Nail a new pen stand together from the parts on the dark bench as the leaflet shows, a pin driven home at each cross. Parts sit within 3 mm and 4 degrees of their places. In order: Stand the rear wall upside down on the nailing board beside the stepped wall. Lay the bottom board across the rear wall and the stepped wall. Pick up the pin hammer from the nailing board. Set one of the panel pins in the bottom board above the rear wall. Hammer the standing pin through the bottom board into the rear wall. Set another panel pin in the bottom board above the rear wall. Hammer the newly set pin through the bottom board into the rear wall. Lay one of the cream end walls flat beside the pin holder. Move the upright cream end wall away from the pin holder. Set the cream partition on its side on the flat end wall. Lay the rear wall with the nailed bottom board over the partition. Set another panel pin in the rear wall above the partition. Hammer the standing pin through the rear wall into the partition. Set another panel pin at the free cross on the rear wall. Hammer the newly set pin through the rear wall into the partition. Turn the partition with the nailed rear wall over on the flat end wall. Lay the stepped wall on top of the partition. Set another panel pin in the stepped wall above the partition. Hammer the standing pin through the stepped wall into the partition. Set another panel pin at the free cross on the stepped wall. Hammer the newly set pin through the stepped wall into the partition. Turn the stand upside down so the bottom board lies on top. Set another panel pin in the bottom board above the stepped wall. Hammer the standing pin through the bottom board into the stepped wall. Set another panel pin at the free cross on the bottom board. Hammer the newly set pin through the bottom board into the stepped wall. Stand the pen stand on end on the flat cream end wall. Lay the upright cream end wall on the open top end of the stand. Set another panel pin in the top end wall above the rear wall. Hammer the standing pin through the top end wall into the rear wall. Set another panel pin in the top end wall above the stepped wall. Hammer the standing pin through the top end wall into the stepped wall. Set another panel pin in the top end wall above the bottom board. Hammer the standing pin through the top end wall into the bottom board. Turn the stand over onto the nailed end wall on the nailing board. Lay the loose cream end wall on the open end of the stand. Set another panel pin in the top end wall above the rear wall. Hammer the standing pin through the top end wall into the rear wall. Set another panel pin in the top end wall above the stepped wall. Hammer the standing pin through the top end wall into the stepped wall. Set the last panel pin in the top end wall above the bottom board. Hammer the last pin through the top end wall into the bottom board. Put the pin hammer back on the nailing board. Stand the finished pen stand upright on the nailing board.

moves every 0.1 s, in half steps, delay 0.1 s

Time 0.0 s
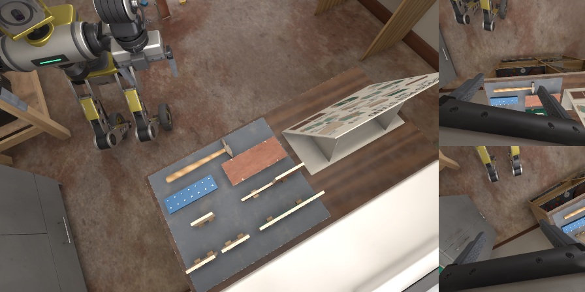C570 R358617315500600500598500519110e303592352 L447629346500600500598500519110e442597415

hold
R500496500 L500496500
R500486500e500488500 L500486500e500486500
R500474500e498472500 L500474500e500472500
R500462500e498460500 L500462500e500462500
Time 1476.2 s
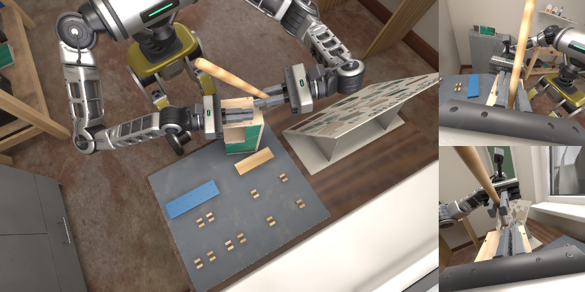C570 R514638322600504508508499400004e391659314 L514628326404528492492500600013e551632398

hold
hold
R503548493 L501514496
L507514496
R501548494 L514508497
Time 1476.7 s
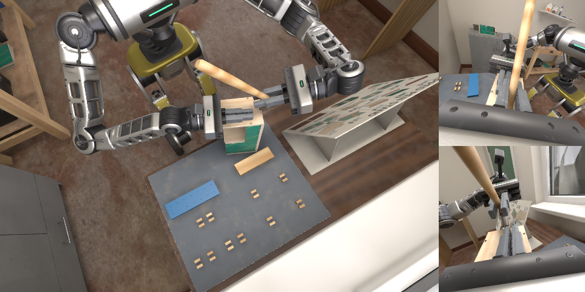C570 R514638322600504508508499400004e391659314 L514629326404528492492500600013e551632398

R501548494501502514500 L518498498500500500500
L512498500
L506502499
hold
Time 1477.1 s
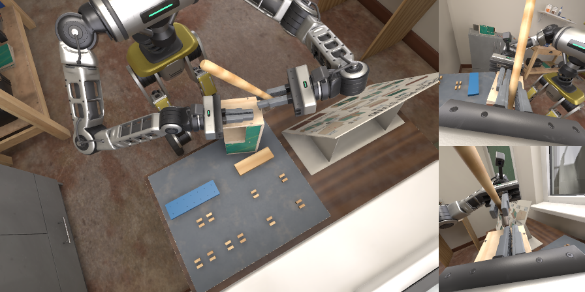C570 R514638322600504508508499400004e391659314 L516629326404528492492500600013e551632398

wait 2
L499502496
L497502496502502500500
L495502497
L495500497
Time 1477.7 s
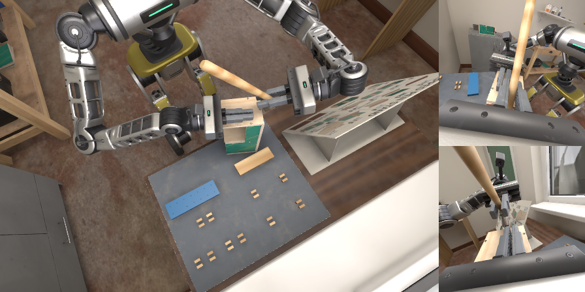C570 R514638322600504508508499400004e391659314 L516629326404528493493499600013e551632398

L498502498502500502500
L502502498
hold
hold
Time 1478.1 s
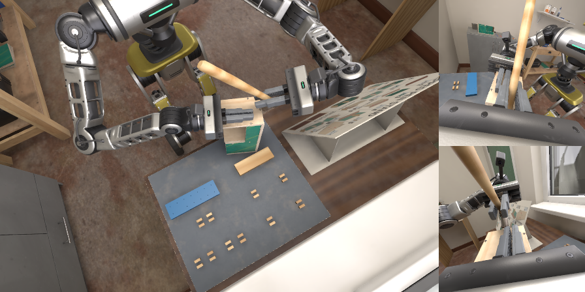C570 R514638322600504508508500400004e391659314 L515629327404528494493498600013e551632398

L500502498
L497502496
hold
hold
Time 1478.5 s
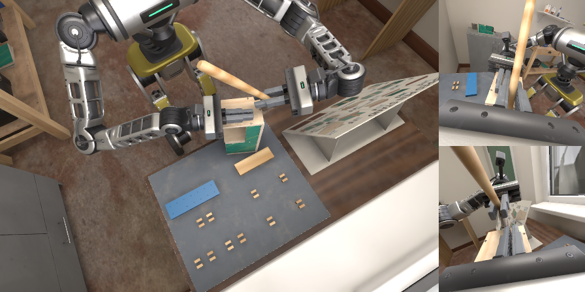C570 R514638322600504508508500400004e391659314 L515629327404528494493498600013e551632398

hold
L500502498
L498502498
hold
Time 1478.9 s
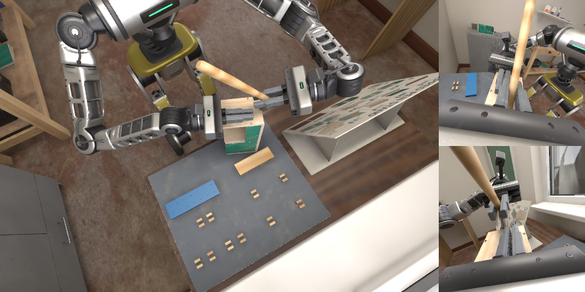C570 R514638322600504508508500400004e391659314 L514629327404528494493498600013e551632398

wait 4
L499502496
hold
hold
R503548495 L497502496
L495502497
hold
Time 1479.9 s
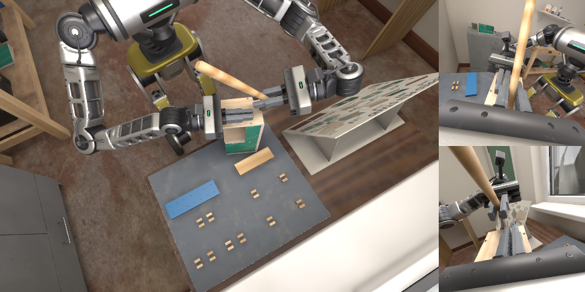C570 R514638322600504508508499400004e391659314 L514629327404528494493498600013e551632398

hold
R505548495 L495500495
L493498495
hold
L491498496
hold
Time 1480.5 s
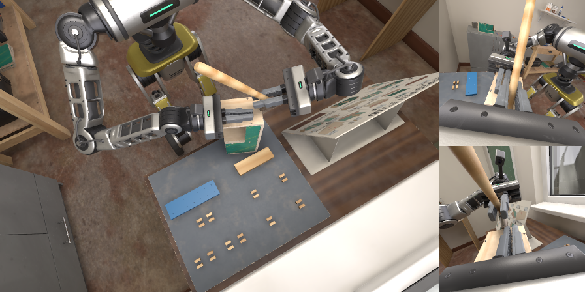C570 R514638322600504508508499400004e391659314 L514629326405529494493498600013e551632398

L493496495
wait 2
R507548494 L491496496
hold
L489494496
hold
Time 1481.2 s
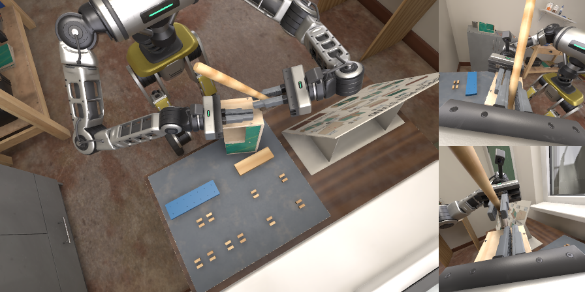C570 R514638321600504508508499400004e391659314 L514629326405530493492498600013e551632398

hold
L489496496
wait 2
R509548496 L489494496
L487494497
L485492495
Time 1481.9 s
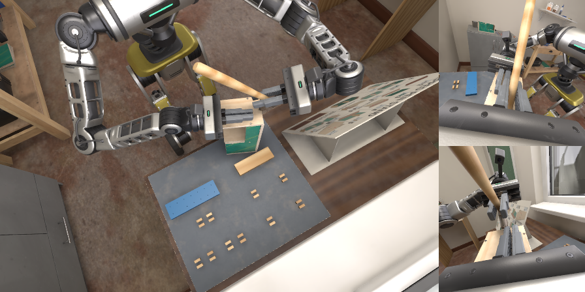C570 R514638321600504508508499400004e391659314 L513629326405530493492497600013e551632398

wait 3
L485490497
R511548496
L485488495
hold
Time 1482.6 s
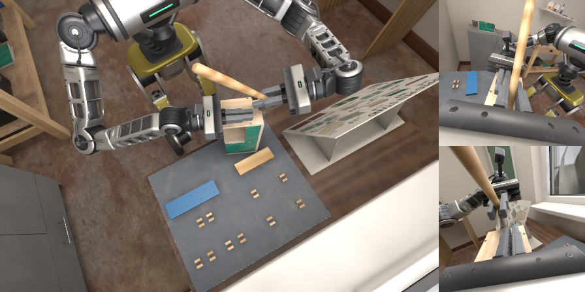C570 R514638321600504508508499400004e391659314 L513629326405531493492497600013e551631398

hold
hold
hold
L485488497
hold
hold
hold
L487488497
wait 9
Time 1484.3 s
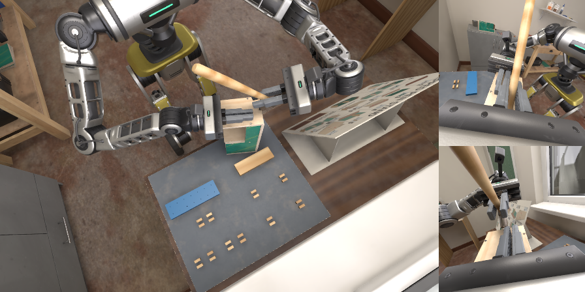C570 R514638321600504508508499400004e391659314 L513629326405531493492497600013e551631398

hold
hold
L487488497498502509500
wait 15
L487488497498502509500
hold
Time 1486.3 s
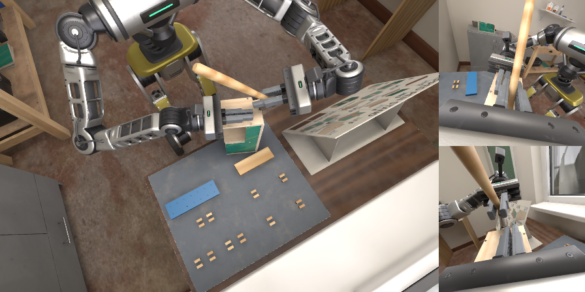C570 R514638321600504508508499400004e391659314 L513628326405530493492497600013e551631398

hold
hold
hold
hold
L485488497
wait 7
L487488497498502509500
hold
hold
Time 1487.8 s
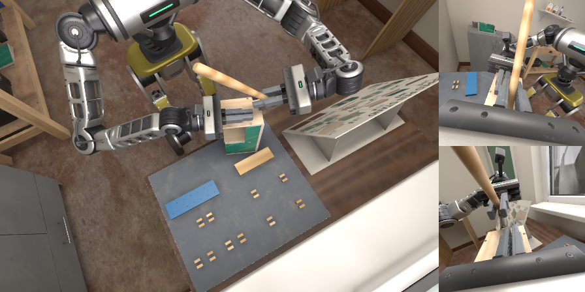C570 R514638321600504508508499400004e391659314 L513628326405529493492497600013e551632398

hold
L485488497
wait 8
L487488497498502509500
hold
hold
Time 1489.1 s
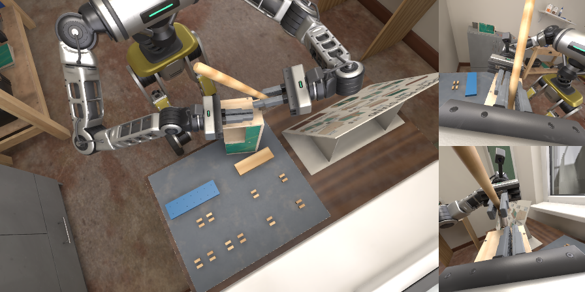C570 R514638321600504508508499400004e391659314 L513628326404529493492497600013e551632398

hold
hold
hold
hold
hold
hold
L487486497
hold
L487486497496502509500
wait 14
L487488497498502509500
hold
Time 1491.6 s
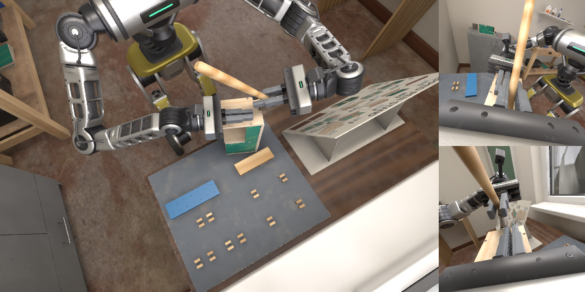C570 R514638321600504508508499400004e391659314 L514628326404528493492497600013e551632398

hold
L485488497
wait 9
L487488497498502509500
hold
hold
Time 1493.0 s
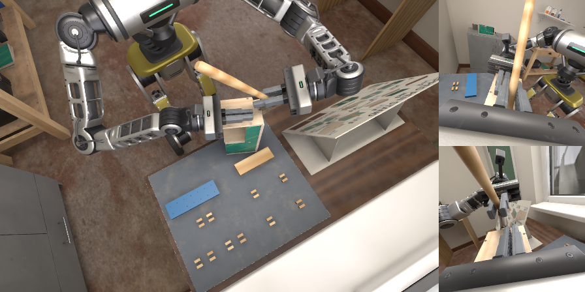C570 R514638321600504508508499400004e391659314 L514628326404527493492497600013e551632398

L485488497
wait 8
L485488497498502509500
hold
hold
hold
L487486497
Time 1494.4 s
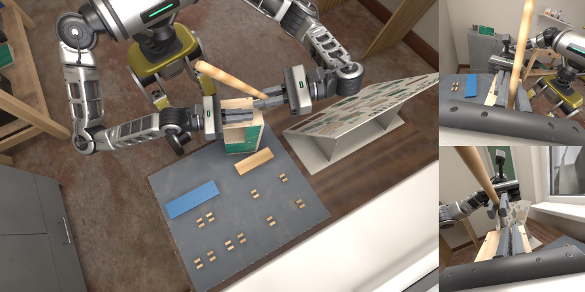C570 R514638321600504508508499400004e391659314 L514628326404526493492497600013e551632398

hold
hold
hold
hold
L487484497
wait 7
L487484497496502509500
hold
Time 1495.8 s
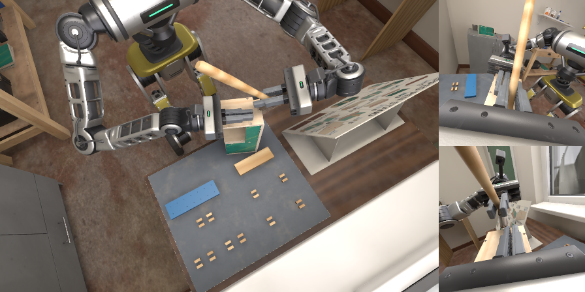C570 R514638321600504508508499400004e391659314 L514628326404526493492497600013e551632398

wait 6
L487484497
hold
hold
L487484497498500509500
hold
hold
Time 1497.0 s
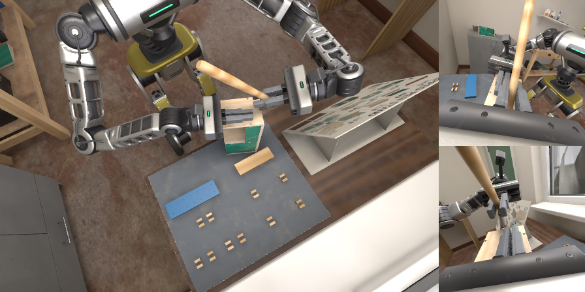C570 R514638321600504508508499400004e391659314 L514628326404525493492497600013e551633398

hold
hold
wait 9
L485486497496502509500
hold
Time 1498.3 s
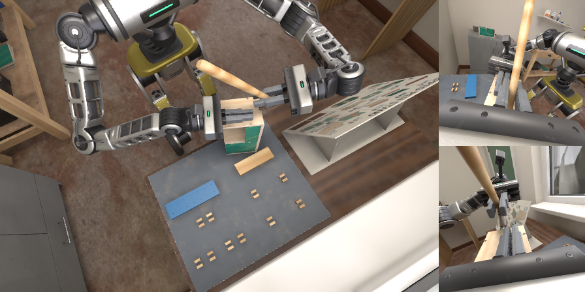C570 R514638321600504508508499400004e391658314 L514627326404525493492497600013e551632398

R512548498
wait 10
L485486497498502509500
hold
hold
hold
hold
R509548496 L487494497
R507548496 L491498498
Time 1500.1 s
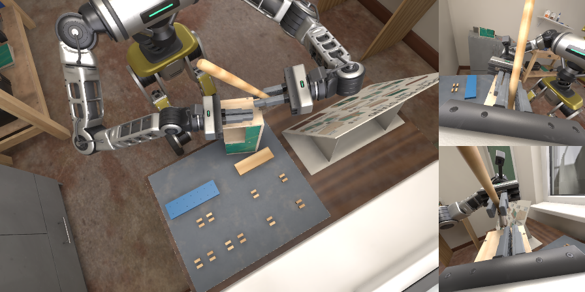C570 R514638321600504508508499400004e391659314 L514627326403524492491497600013e551633398

R505548497 L497500496
R503548495 L504500497
R501548496 L509500496
R499548496 L514502497
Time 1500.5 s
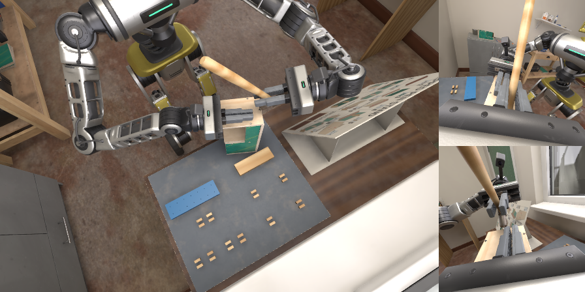C570 R514638321600504508508499400004e391659314 L515627327403522493493498600013e551633398

L512502498
R499548494
hold
hold
L499506496502502489500
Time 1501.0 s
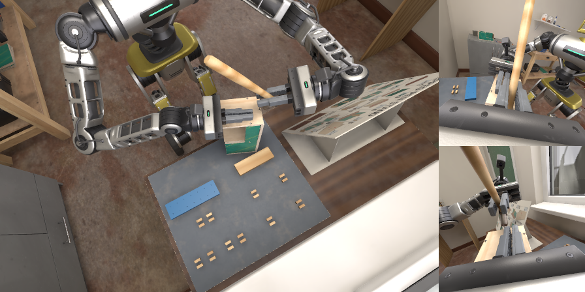C570 R514638322600503508508499400004e391659314 L516627327402521493493498600013e551633398

L497510495502502479500
L495508495501500484500
L495506497500500492500
L495504497
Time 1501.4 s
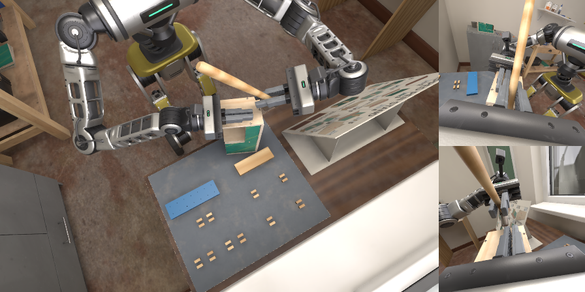C570 R514638322600503508508499400004e391659314 L515628326405531494493498600013e551631397

L495502497500500500500
hold
L502500498
hold
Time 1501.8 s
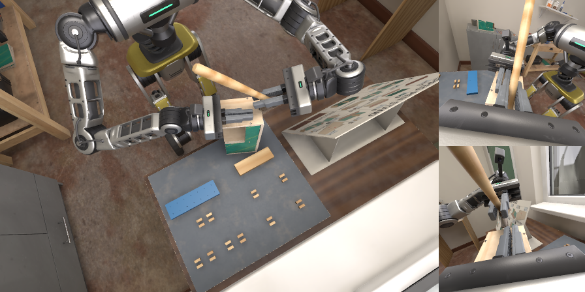C570 R514638322600503508508499400004e391659314 L514629326405532494493499600013e551631397

hold
hold
L499502496
L497502496
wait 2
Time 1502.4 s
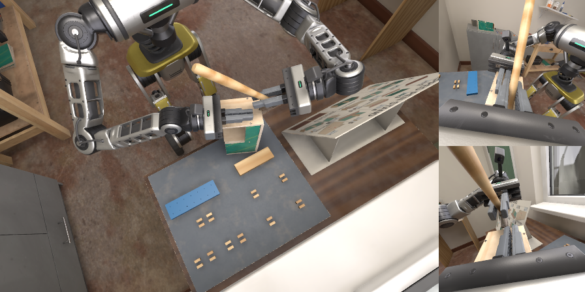C570 R514638322600503508508499400004e391659314 L513629326405532494493499600013e551631397

L499502496
L497502496
hold
L497500496
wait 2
L495500497
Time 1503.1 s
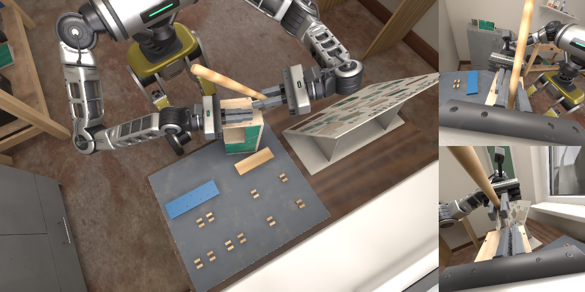C570 R514638321600503508508499400004e391659314 L513629326406532494493498600013e551631397

L493500497
hold
R503548495
hold
hold
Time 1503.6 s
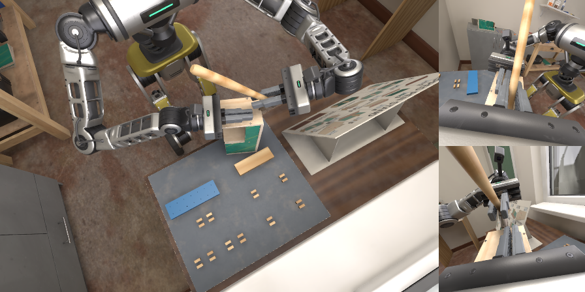C570 R514638322600503508508499400004e391659314 L513629326406533494493499600013e551631397

L493500497
L491498496
hold
L489496496
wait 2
R505548495
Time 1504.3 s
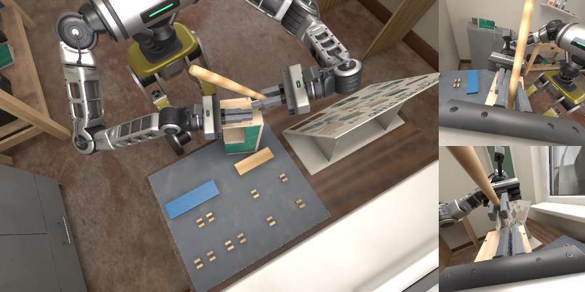C570 R514638321600503508508499400004e391659314 L513629326406534493492498600013e551631397

L489494498
L487494497
L487494497
L487494497
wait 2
R507548496 L487494497
